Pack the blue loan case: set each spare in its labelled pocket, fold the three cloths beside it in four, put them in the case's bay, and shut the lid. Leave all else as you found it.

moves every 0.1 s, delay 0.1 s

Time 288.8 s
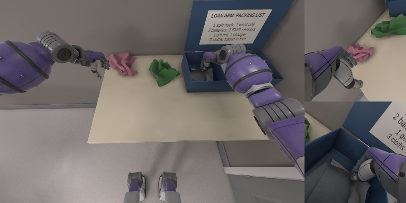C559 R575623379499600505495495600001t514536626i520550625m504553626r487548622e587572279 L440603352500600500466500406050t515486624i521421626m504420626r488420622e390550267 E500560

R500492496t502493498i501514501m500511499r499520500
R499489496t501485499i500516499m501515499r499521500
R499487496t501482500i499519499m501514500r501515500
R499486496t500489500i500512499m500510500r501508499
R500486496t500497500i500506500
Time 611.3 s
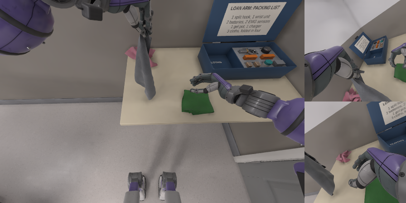C559 R545598328415550517520501598034t515522624i521571625m504571625r487572621e624549241 L497548340528593524429537440000t514462626i520448626m504448626r488454620e401539285 E500560

hold
hold
hold
hold
hold
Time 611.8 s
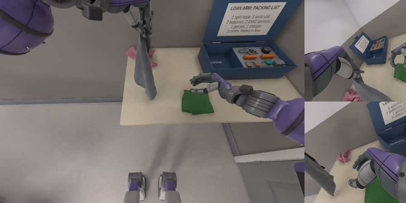C559 R545598328415550517520501598034t515522624i521571625m504571625r487572621e624549241 L497548340528593524429537440000t514462626i520448626m504448626r488454620e401539285 E500560

hold
hold
hold
hold
hold
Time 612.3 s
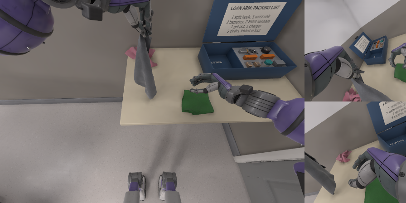C559 R545598328415550517520501598034t515522624i521571625m504571625r487572621e624549241 L497548340528593524429537440000t514462626i520448626m504448626r488454620e401539285 E500560

hold
hold
hold
hold
hold
hold
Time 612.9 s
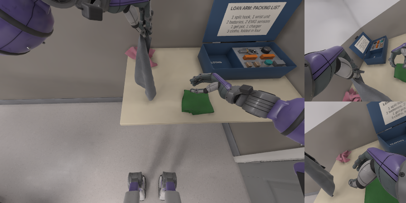C559 R545598328415550517520501598034t515522624i521571625m504571625r487572621e624549241 L497548340528593524429537440000t514462626i520448626m504448626r488454620e401539285 E500560

hold
hold
hold
hold
L500500499500503500500
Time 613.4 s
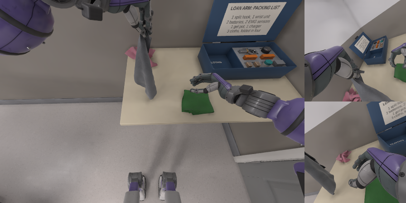C559 R545598328415550517520501598034t515522624i521571625m504571625r487572621e624549241 L497548340528593524429537440000t514462626i520448626m504448626r488454620e401539285 E500560

L500500499500506501500
L499499499500509501500
L499499498499512501500
L499500497499514502500
L499500497500515502500
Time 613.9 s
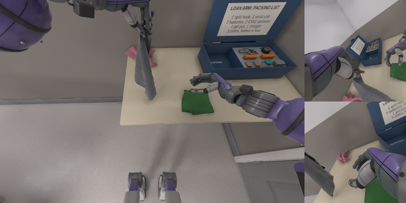C559 R545598328415550517520501598034t515522624i521571625m504571625r487572621e624549241 L496548339530593519420535451000t514462626i520448626m504448626r488454620e401538286 E500560

L499500497500515502500
L499500496499515502500
L500500496499515502500
L500500496499515502500
L500500496499515502500
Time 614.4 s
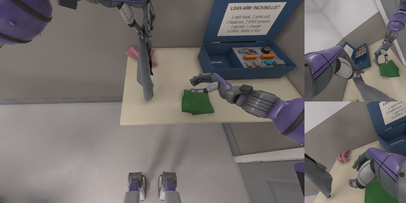C559 R545598328415550517520501598034t515522624i521571625m504571625r487572621e624549241 L496548336531595510409532475000t514462626i520448626m504448626r488454620e405539288 E500560

L499500496500515502500
L499499497500515502500e509496508
L499499497499515503500
L500500496499515503500
L500500495500515502500
